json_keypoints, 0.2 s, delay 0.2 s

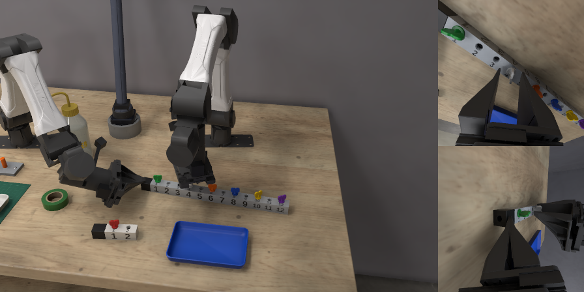R 281 88 32, -17 88 -45, -8 44 89, 0. L 305 214 45, 1 0 -100, -24 97 0, 32. Camera 1117 256 710, -82 3 -57, 3 100 1
{"right": {"points": [301.2, -17.3, 85.8, 281.6, 83.5, 22.9, 280.1, 92.4, 40.8]}, "left": {"points": [303.6, 214.1, 165.0, 298.1, 239.3, 44.9, 310.9, 188.5, 45.1]}}

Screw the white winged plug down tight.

{"right": {"points": [301.1, -17.3, 86.0, 281.6, 83.5, 23.1, 280.1, 92.4, 41.0]}, "left": {"points": [305.2, 214.2, 165.2, 308.1, 232.6, 45.2, 305.6, 196.0, 45.1]}}
